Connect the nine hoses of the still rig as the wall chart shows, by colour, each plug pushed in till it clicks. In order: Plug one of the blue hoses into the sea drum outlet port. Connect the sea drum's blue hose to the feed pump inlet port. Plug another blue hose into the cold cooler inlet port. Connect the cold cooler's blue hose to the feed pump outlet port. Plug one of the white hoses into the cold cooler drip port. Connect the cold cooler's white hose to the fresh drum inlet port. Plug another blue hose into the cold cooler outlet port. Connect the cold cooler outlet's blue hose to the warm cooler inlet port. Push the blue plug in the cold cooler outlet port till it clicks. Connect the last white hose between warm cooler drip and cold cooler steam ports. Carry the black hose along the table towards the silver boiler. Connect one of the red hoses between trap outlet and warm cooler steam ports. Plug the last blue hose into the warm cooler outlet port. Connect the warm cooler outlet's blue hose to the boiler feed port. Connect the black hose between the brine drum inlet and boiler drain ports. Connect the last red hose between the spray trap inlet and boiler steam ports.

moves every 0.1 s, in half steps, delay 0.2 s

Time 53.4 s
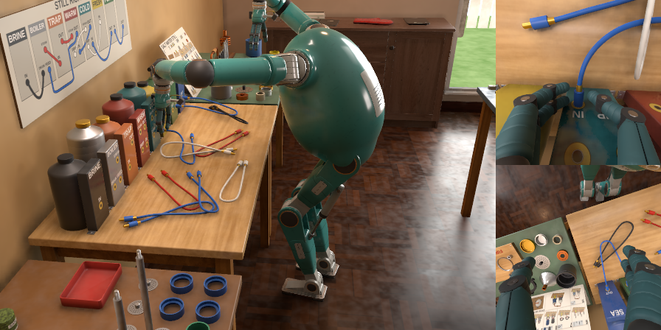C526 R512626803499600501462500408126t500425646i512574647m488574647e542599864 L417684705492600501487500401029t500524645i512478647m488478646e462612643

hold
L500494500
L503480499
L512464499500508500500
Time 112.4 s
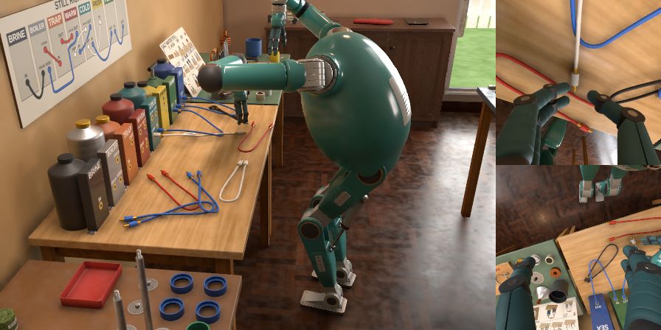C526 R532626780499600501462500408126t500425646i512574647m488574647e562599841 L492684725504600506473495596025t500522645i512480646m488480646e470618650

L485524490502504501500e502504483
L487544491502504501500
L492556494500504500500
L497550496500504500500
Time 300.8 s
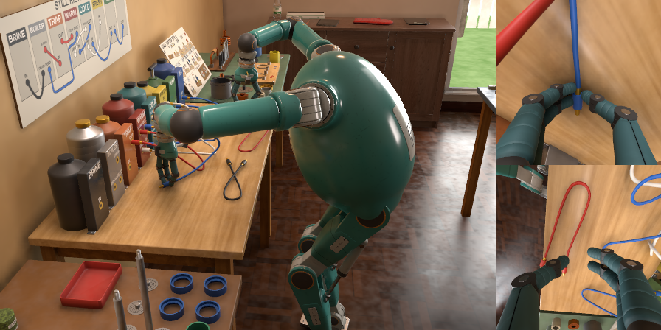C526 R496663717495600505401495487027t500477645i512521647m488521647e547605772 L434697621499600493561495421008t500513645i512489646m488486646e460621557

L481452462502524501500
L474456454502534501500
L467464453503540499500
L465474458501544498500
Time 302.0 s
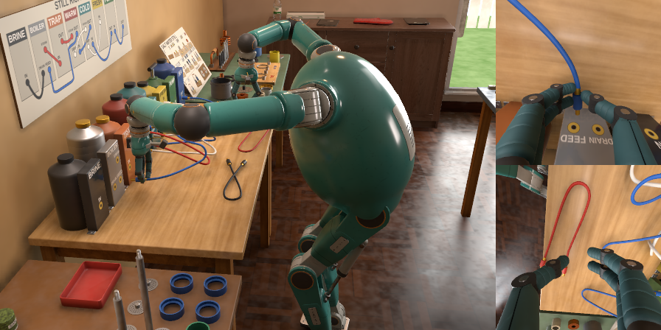C526 R496663717495600505401495487027t500477645i512521647m488521647e547605772 L415683603497600500489499401007t500512644i512489646m488487646e465615547

hold
hold
hold
hold
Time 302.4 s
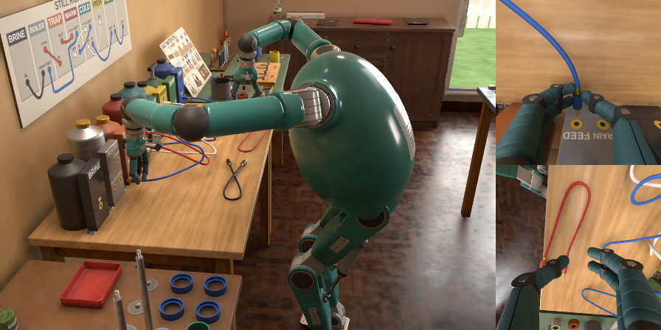C526 R496663717495600505401495487027t500477645i512521647m488521647e547605772 L413684603496600500484500401007t500512644i512489646m488487646e464615547

L493500501500504500500
L486500502
L481498502500504500500
L479498503
L480500504
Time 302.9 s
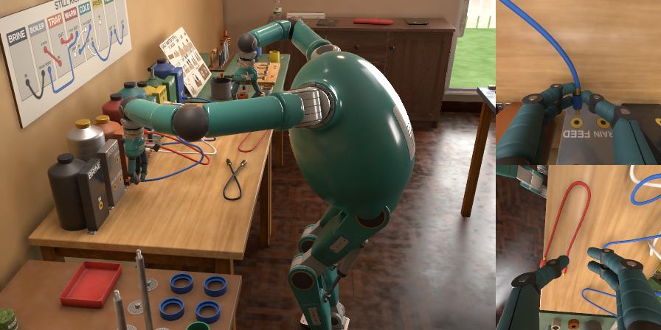C526 R496663717495600505401495487027t500477645i512521647m488521647e547605772 L412684603496600500483500401007t500512644i512489646m488487646e464616548

L483500503
L486500502
L490500502
L494500499
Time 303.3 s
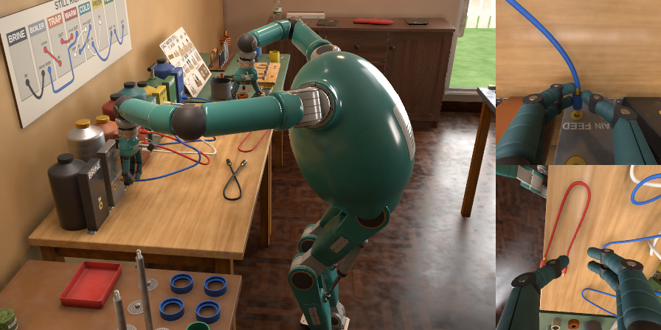C526 R496663717495600505401495487027t500477645i512521647m488521647e547605772 L407684604497600500482500402007t500512644i512489646m488486646e462617552

hold
hold
hold
L493500501501500503500t500471482i500524487m500524488
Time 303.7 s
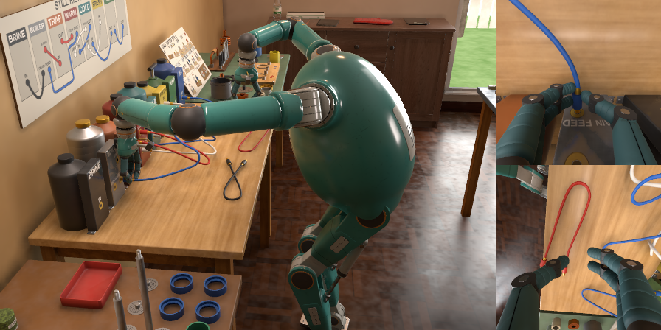C526 R496663717495600505401495487027t500477645i512521647m488521647e547605772 L406684604497600500481500402007t500512644i512489646m488486646e462617552

L488500501502498505500t500470481i500525487m500526487
L484498501502498505500
L484498501500498504500i500526487
L484498501500498504500
L481498502
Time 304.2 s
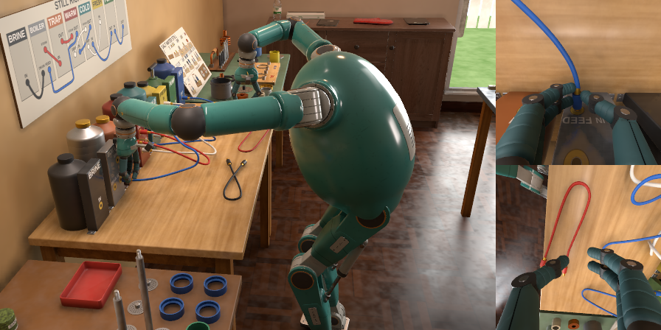C526 R496663717495600505401495487027t500477645i512521647m488521647e547605772 L405684604495600501482500402006t500511644i512489646m488486646e462617553

L479498503
L475498501
hold
hold
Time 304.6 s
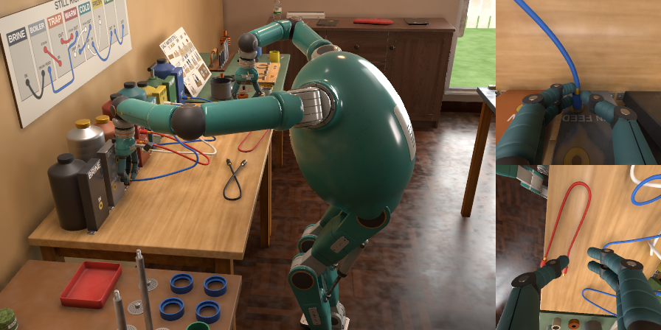C526 R496663717494600505401495487027t500477645i512521647m488521647e547605772 L403684604494600500483499402006t500511644i512489646m488486646e461617554

hold
L491498500
L496498500t500479488i500517491m500518491
L496498498t500496497i500502497m500504497
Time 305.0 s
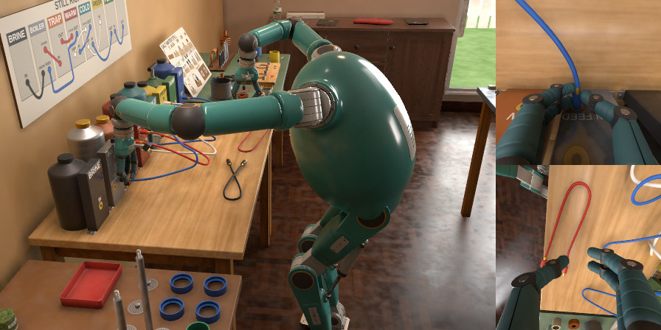C526 R497663717494600505401495487027t500477645i512521647m488521647e547605772 L403684604494600500483499402006t500511644i512489646m488486646e461617554

L496498500t500509501i500491500m500494500
Lt500512502i500490501m500493501
Lt500513502i500490501m500492501
Lt500506501i500495501m500495501
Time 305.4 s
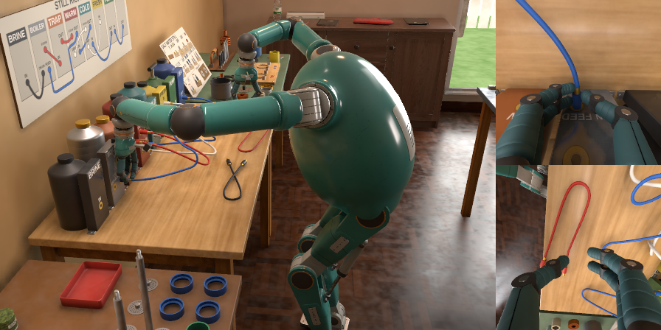C526 R496663717495600505401495487027t500477645i512521647m488521647e547605772 L403684604493600501483500401013t500514644i512485645m488484646e462617553

Lm500499500
L503498499t500499500
L503484499i500501500
L509468500t500499500
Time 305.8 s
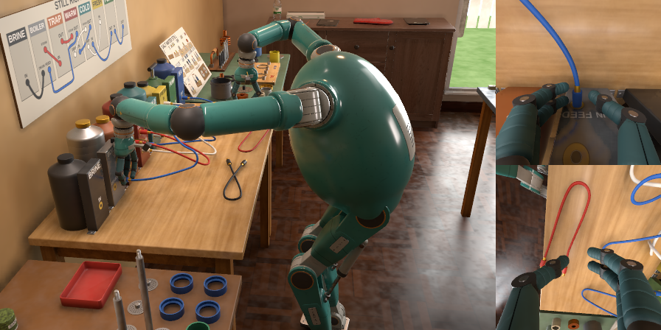C526 R496663717495600505401495487027t500477645i512521647m488521647e547605772 L403684604493600501483500401028t500524646i512478646m488478647e462617553

L538454499500510500500e513470473
L572450495500522500500e527462449
L601462498498538499500e533468442
L621480503498552499500e538474441
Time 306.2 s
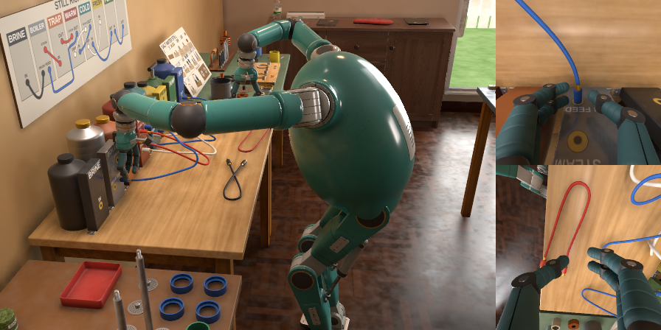C526 R496663717495600505401495487027t500477645i512521647m488521647e547605772 L407678604492600501480499402027t500523645i512479646m488479647e463613550

L629490510498560499500
L629496514498564499500
L627504522497566496500
L625504532497566496500
